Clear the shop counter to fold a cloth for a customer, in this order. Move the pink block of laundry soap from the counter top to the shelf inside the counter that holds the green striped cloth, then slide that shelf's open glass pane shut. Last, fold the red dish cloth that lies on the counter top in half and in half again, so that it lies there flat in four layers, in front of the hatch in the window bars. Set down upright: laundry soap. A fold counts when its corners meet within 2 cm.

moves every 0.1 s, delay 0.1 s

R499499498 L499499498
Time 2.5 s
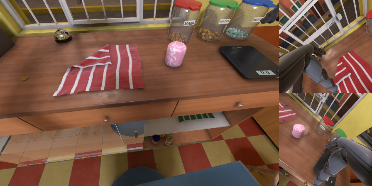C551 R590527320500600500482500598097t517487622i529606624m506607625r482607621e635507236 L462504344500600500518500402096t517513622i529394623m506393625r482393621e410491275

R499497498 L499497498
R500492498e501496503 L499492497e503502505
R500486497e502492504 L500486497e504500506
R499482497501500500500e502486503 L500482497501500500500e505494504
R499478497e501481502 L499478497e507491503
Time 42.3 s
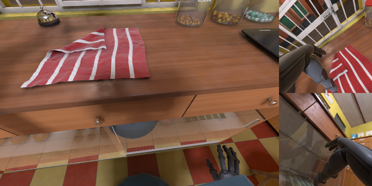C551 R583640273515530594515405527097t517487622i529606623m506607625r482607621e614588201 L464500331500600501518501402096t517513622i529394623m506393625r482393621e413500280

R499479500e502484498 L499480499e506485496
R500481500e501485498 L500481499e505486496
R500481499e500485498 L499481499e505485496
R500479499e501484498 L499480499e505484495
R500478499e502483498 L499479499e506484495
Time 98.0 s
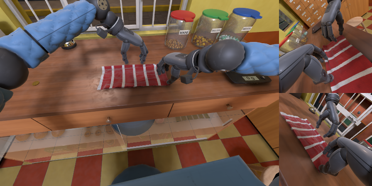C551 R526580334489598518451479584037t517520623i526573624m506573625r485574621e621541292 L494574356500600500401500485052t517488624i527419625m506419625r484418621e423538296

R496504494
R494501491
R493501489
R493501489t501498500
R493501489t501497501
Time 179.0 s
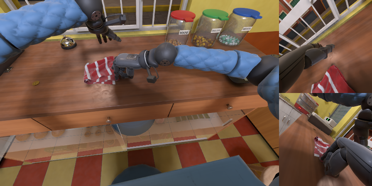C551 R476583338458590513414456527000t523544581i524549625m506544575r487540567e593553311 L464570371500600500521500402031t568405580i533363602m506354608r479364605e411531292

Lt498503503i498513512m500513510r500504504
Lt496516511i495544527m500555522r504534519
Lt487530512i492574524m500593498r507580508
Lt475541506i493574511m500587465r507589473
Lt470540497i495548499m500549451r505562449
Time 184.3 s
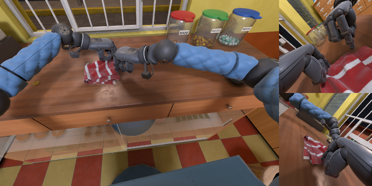C551 R477578347459588524424453544000t523544581i524547624m506544575r487540567e591559311 L469583369532594513414535464000t523456581i523453624m506456575r487460567e402557287

R501502510501509502500i500499500
R501505506501505501500
R500507502
R500507499
R500507498i500499500
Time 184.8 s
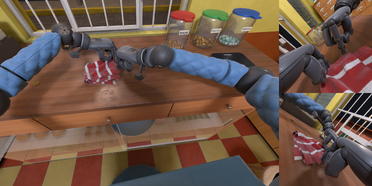C551 R477581352460587530431450553000t523544581i524548624m506544575r487540567e589563310 L469583369532594513413535464000t523456581i523453624m506456575r487460567e402557287

R500507498
R500504499
Re499497501
hold
Li500500499
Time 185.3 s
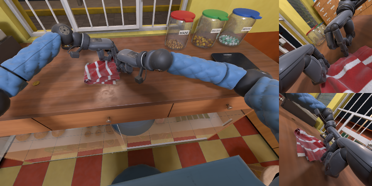C551 R477583351460587530431450553000t523544581i524548624m506544575r487540567e589564309 L469584369532594513413535464000t523456581i523453624m506456575r487460567e402557287

hold
R500499496 Li500501499
R500499494 Li500502500
R499500493i500498499 Li500505499
R499499493 Li500506498
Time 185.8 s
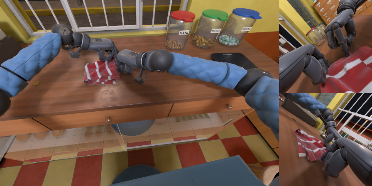C551 R477583350460587530431450553000t523544581i524548624m506544575r487540567e590565309 L469584369532594513414535464000t523456581i523453624m506456575r487460567e402557287

R499499493
R499500493i500499500 Li500504498
R499500493i500501500 Li500504498
R499500493i500499500 Li500502499
R499500492i500499500 Li500502499
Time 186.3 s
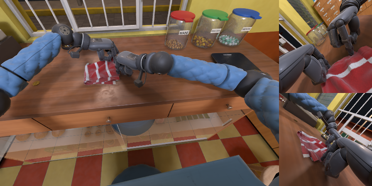C551 R477583347460587530431450553000t523543581i524548624m506544575r487540567e589566309 L469584369532594513414535464000t523456581i523456622m506456575r487460567e402557287

R499499493
R499500496i500498499
R499500498 Li500503498
hold
Ri500499500 Li500503498
Li500502499
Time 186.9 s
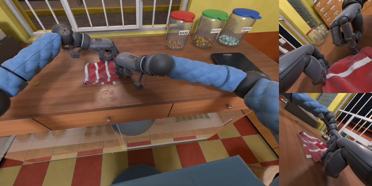C551 R476583345460587530431450553000t523543581i523547624m506544575r487540567e589566309 L469584369532594513414535464000t523456581i523457621m506456575r487460567e402557287

R499500496
R499500494i500498499 Li500503499
R499500493 Li500504499
R499499492 Li500505498
R498499492i500499500 Li500506497
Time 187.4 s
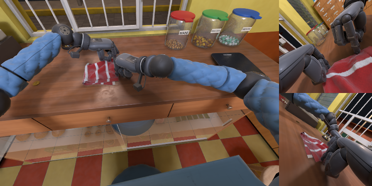C551 R476583343460587530431450553000t523543581i523547624m506544575r487540567e589567308 L469584369532594513414535464000t523456581i523458622m506456575r487460567e402557287

R498500492i500499499
R499500492
R499500492
R498500492i500499500
R498499492
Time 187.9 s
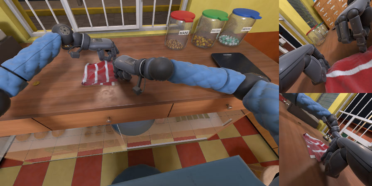C551 R476583340460587530431450553000t523543581i523547624m506544575r487540567e589568308 L469584369532594513414535464000t523456581i523460620m506456575r487460567e402557287

hold
R499500497i500498499
hold
hold
R500500496i500500499
R500500494
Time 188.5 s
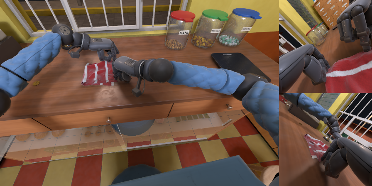C551 R475583338460587530431450553000t523543581i523547624m506544575r487540567e589568308 L469584369532594513414535464000t523456581i523460620m506456575r487460567e402557287

R499500493i500499499
R499500493i500499499 Li500502499
hold
Ri500500499
Ri500500499
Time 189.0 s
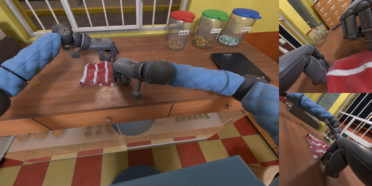C551 R475583336460587530431450553000t523543581i523547624m506544575r487540567e588569308 L469584369532594513414535464000t523456581i523460620m506456575r487460567e402557287

Ri500501500
R500499499 L499501499
R500494499i500502500 L499497499
R501488500i500502500e500490505 L500493499
R507485507 L501489499i500499501
R514486514i500501500 L502487498i500494503
R519488520i500499500 L501485498i501494503
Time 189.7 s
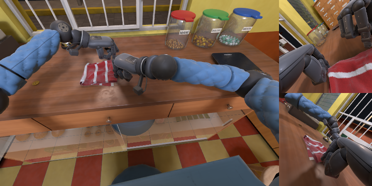C551 R478578339460587530431450553000t523543581i524547624m506544575r487540567e592564308 L469580369532594513413534464000t523457581i523457622m506456575r487460567e402555287

R520490522 L498483498
R519493521500497500500 L495482498
R516495520500493500500 L493482497
R512498517500488500500 L493481497
R507500514501484501500 L494482498
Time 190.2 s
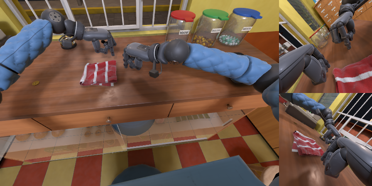C551 R487575350458587525426451545000t523544581i523547624m506544575r487540567e600556306 L467571368532594513413534464000t523457581i523453624m506456575r487460567e401551287

R505500511501485501500 L496489498e501491502
R504500510500487501500e499488503
R504501510500487501500e494501503 L500498498
R504502511500486501500e489515503
R503500510500484501500e484523504
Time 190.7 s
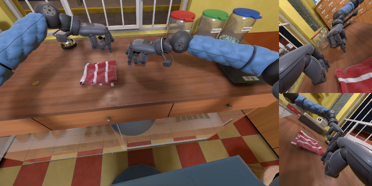C551 R490577357451586514418449524000t523544581i523547624m506544575r487540567e600552307 L466568368532594513413534464000t523457581i523453624m506456575r487460567e400549287

R503502509500483501500
R503501510501483501500
R503500509501486501500
R503500505501489501500
R501499502
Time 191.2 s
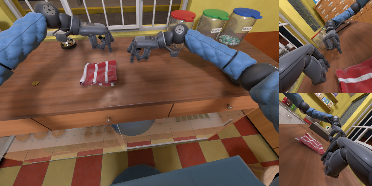C551 R492577362447585500415447501000t523544581i523547624m506544575r487540567e590560310 L466568368532594513413534464000t523457581i523453624m506456575r487460567e400549287

R500499500500498500500
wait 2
Lt500499500i500499500
Lt500498507i501490503
Lt498509530i503470505
Lt495535542i504455502
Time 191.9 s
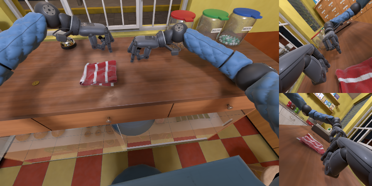C551 R492577362447585499415447499000t523544581i523547624m506544575r487540567e589560310 L466568368532594513413534464000t523456585i524447626m506456575r487460567e400549287

Lt494553532i504457498
Lt496545513i503468495
Lt499527500
Lt500511498
Lt500505499
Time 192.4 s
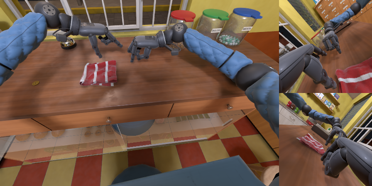C551 R492577362447585499415447499000t523544581i523547624m506544575r487540567e589560310 L466568368532594513413534464067t517510623i529396624m506456575r487460567e400549287

hold
L500499494t500490501i500505501
L500500482i499510501
L500501472t500486501i499511500
L501500467i499509499
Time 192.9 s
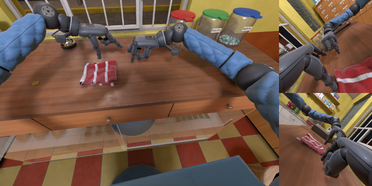C551 R492577362447585499415447499000t523544581i523547624m506544575r487540567e589560310 L466569363532594513413534464058t517505623i528404626m506456575r487460567e394551283

L501501466500499500500i499509499
L502502467498496501500i499512500e479500483
L503502472497491502500t500498498i499513500e481495485
L503501481496487502500t500492499i499512500e487492490
L503502488496485502500t500488500i500505500
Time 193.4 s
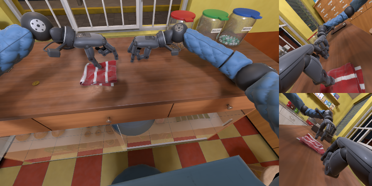C551 R492577362447585499415447499000t523544581i523547624m506544575r487540567e589560311 L466570347528595514417531454041t517495624i526421625m506456575r487460567e383550275

L504502491496483503500t500489500i500504500
L504502490495483503500t499500500
L504501491495483503500t500493499i499512498m500500498r500500498
L504502491495483503500t500499500i500501500m500499500r500500499
L504502491495482502500t500496500m500499500
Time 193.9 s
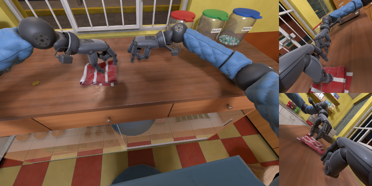C551 R492577362447585499415447499000t523544581i523547624m506544575r487540567e589560311 L468572343519597513434522429024t517484623i525432624m506456574r487460566e382545274

L504502491495482502500t500498500m500500501r500500501
L504502491496483503500
L504503491496483503500i500499500e509493509
L504502491495483503500
L504501491495483503500
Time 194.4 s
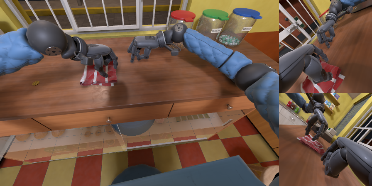C551 R492577362447585499415447499000t523544581i523547624m506544575r487540567e589560311 L469574338510599510460513409024t517481623i526427625m506456575r487460567e385542278

L503502491496483503500
L503502491496483503500
L503502491495483503500
L504502492495484503500
L503502493497487503500
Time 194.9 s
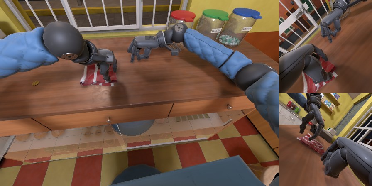C551 R492577362447585499415447499000t523544581i523547624m506544575r487540567e589560311 L471576334503600503490503401024t517481623i526427625m506456575r487460567e394540284

L502501495498491502500
L501499497499495501500
hold
hold
L499505499502500500500
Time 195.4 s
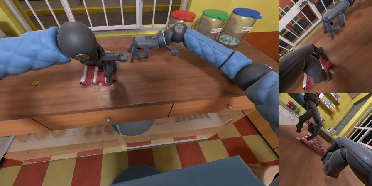C551 R492577362447585499415447499000t523544581i523547624m506544575r487540567e589560311 L471577332500600500502500400024t517481623i526427625m506456575r487460567e397539286

L499511499504500500500
L499511499504500500500
L499508499
L499507499
L500506499e499501499
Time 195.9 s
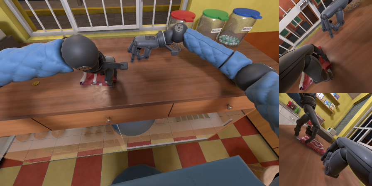C551 R492577362447585499415447499000t523544581i523547624m506544575r487540567e589560311 L471582333500600505502505400024t517481623i526427625m506456575r487460567e396543285

L500503498
hold
Lt500500501
hold
hold
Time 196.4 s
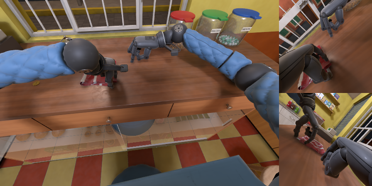C551 R491578362447585499415447499000t523544581i523547624m506544575r487540567e589560311 L471583333500600505502505400023t517480623i526427625m506456575r487460567e395542285

L499502500499501500500
L499502500498501500500
L499502500
hold
hold
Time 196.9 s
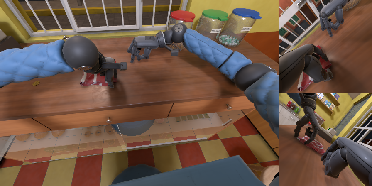C551 R491578362447585499415447499000t523544581i523547624m506544575r487540567e589560311 L471583333500600503502503400023t517481624i526427625m506456575r487460567e395542285

L499502497t500497500i500502500
L499502496t500494500i500504501
L499502496i500504500
L499502496t500495500i500505500
L499502496t500493498i499508498m500500499r500500499
Lt500487497i499513497m500500497r500500497
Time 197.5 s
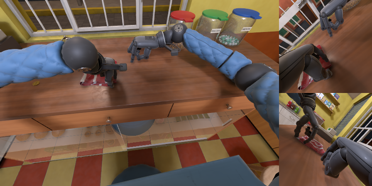C551 R491578362447585499415447499000t523544581i523547624m506544575r487540567e589560311 L471583332500600503502503400016t517476624i526431625m506456575r487460567e395542285

Lt501484496i499515496
Lt501490498i500509498m500500497r500500497
Lt500497500i500502500m500500497r500500497
Lt499502501i500498501m500500497r500500497
Lt499503501i500498501m500500497r500500497
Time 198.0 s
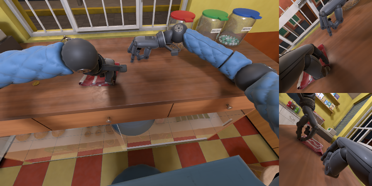C551 R491578362447585499415447499000t523544581i523547624m506544575r487540567e589560311 L471583332500600503502503400000t518463621i524444622m506456570r487460562e395543285

Lm500500497
Lt500502501i500497502r500499499
Lt500503501i500496502r500499500
L500499499m500500502r500499502
L500497498m500500503r500500503
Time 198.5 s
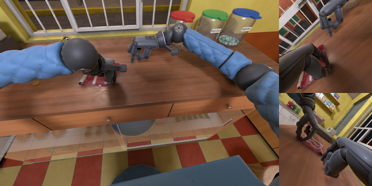C551 R492578362447585499415447499000t523544581i523547624m506544575r487540567e589560311 L471583332500600503502503400001t517467623i524443623m506456567r487459560e395543285

L500496498m500500504
Lt500504501i501495501m500500506r500501505
Lt500507501i501492501
hold
hold
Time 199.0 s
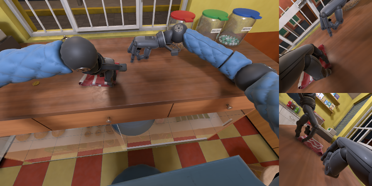C551 R491578362447585499415447499000t523544581i523547624m506544575r487540567e589560311 L471582331500600503502503400012t517473624i525434625m506456575r487460566e395542285

Li500499500
hold
L500498499
L500493498
L500488498
L499485498500501500500
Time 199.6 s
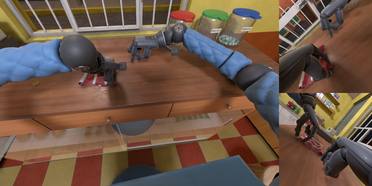C551 R492578362447585499415447499000t523544581i523547624m506544575r487540567e589560311 L471580331500600503502503400014t517474624i525433625m506456575r487460566e395541285

L496483498501503500500
L491483500502507500500
L486484501502511499500
L482484503503514499500
L481484503503515499500
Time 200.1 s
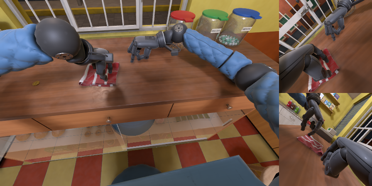C551 R492578362447585499415447499000t523544581i523547624m506544575r487540567e589560311 L465572332501600506486506401014t517474624i525433625m506456575r487460566e387538280

L481484503503516499500
L480484503503516499500
L480484504503516499500
L482484504503515499500
L485487502503512499500e488497486
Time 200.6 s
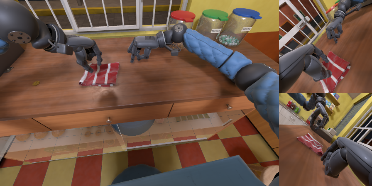C551 R492578362447585499415447499000t523544581i523547624m506544575r487540567e589560311 L455563335506599511458512410014t517474624i525433625m506456575r487460566e377538269

L489490501503509500500
L494494500501505500500
hold
L501499499500500500500
L501499499
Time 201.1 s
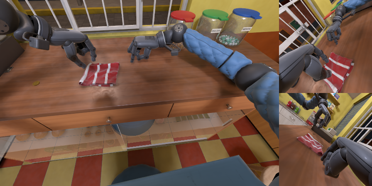C551 R492578362447585499415447499000t523544581i523547624m506544575r487540567e589560311 L452561336507599512450514414014t517474624i525433625m506456575r487460566e374537266

R501496498 L499499498t500503500i500497500
R505488498 L494498497500499500500t500509500i501492500
R510480498 L489496495500498500500t500514500i501487500
R515475498500502499500 L483495492500498500500t500517500i502484500
R518475497499504497500 L479495491500498500500t500518500i502483500
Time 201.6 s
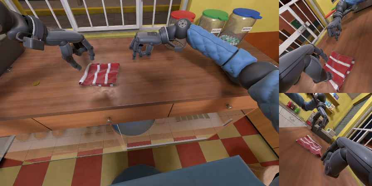C551 R495571362448585500415448500000t523544581i523547624m506544575r487540567e592557310 L447560334507599512452514413033t517487624i527420625m506456575r487460566e371537263

R521479496498508494500 L477494491500497500500t500518500i502483500
R523484495498512492500 L476494491500497500500t500516499i501483499
R524487494498514491500e525476490 L475494491500497500500t500514498i501486499
R523489494498514491500 L475494490500497500500
R522489494498514491500 L476494490500496500500
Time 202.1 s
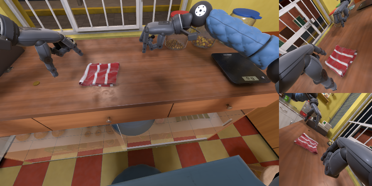C551 R508563360461592507411460521000t523544581i523547624m506544575r487540567e605546305 L434558330506599513457515411070t517511622i529395624m506456575r487460566e365537252

R523489494497515490500 L476495491500496500500
R523488495497515491500 L477494492500497500500
R522489495498513491500 L480494492500498500500
R518491496498511492500 L484495493500498501500
R513493497499509494500 L488497495
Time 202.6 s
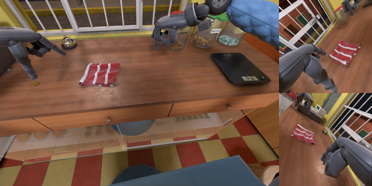C551 R520558358479597510414477545000t523544581i523547624m506544575r487540567e613537301 L422555326506599513462515409070t517513622i529396624m506456575r487460566e361537243

R507496498 L494498497500499500500
hold
R501498499
hold
Ri500501500
Rt500501507i501510503m500500505r500500501
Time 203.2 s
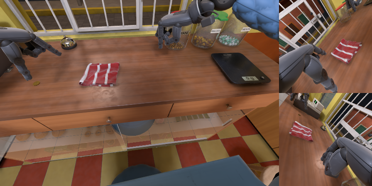C551 R522558358482598511415479548000t523544581i523547624m506544575r487540567e614535300 L421555326505599513463514408070t517513622i529396624m506456575r487460566e361536241

Rt498490530i502526505m500506523r500498515
Rt495464542i504544503m500529543r500511540
Rt494447532i504542498m500552543r497550552
Rt496455513m500556525r495566537
Rt498473499i502520495m500532506r495553513
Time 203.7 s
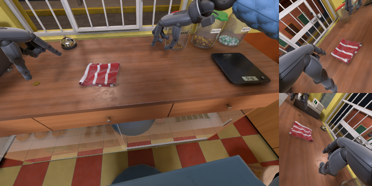C551 R522558358482598511415479548065t518504625i527591628m506580624r486567618e614535300 L421555326505599513463514408070t517513622i529396624m506456575r487460566e361536241

Rm500517499
Rr499508498
hold
hold
hold
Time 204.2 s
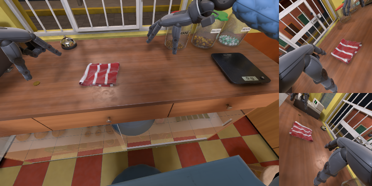C551 R522558358482598511415479548097t517488622i529603624m506607625r482606621e614535300 L421555326505599513463514408070t517513622i529396624m506456575r487460566e361536241

hold
hold
hold
hold
hold
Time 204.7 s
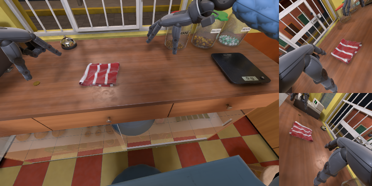C551 R522558358482598511415479548097t517487622i529603624m506607625r482606621e614535300 L421555326505599513463514408070t517513622i529396624m506456575r487460566e361536241

hold
hold
hold
hold
hold
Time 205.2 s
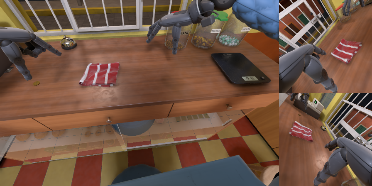C551 R522558358482598511415479548097t517487622i529603624m506607625r482606621e614535300 L421555326505599513463514408070t517513622i529396624m506456575r487460566e361536241

done
